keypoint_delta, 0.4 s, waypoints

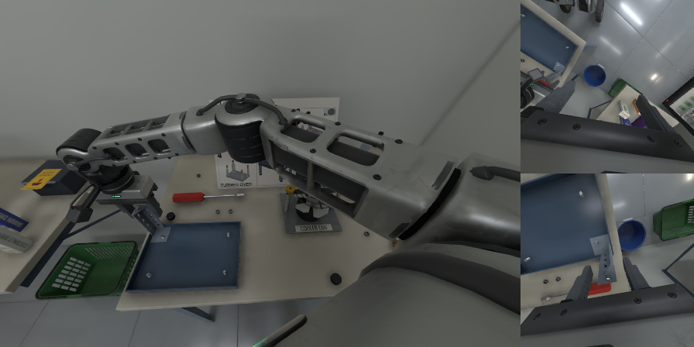R -302 400 246, -1 100 2, -100 -1 -3, 55. L -458 187 63, 0 100 0, -90 0 -44, 110. Base. Head -26 46. Camera 496, 0 72 70, 100 0 0

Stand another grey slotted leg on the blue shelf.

R512437505499501497499500498 L500500500 B500500500 E499499
